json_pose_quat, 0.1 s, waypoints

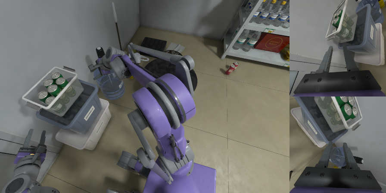R 466 -443 716, 71 4 -71, 59 -60 55, 36. L 531 -67 712, 67 -65 -35, -63 -27 -73, 34. Camera 30 -65 1270, 17 -50 -85, -95 -31 0
{"right": {"position": [0.466, -0.443, 0.716], "rotation": [0.154, 0.822, 0.422, 0.351], "gripper": 0.036}, "left": {"position": [0.531, -0.067, 0.712], "rotation": [0.034, -0.556, 0.604, -0.570], "gripper": 0.034}}

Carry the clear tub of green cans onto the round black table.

{"right": {"position": [0.495, -0.431, 0.730], "rotation": [0.158, 0.794, 0.512, 0.289]}, "left": {"position": [0.536, -0.102, 0.701], "rotation": [0.186, -0.535, 0.582, -0.584]}}
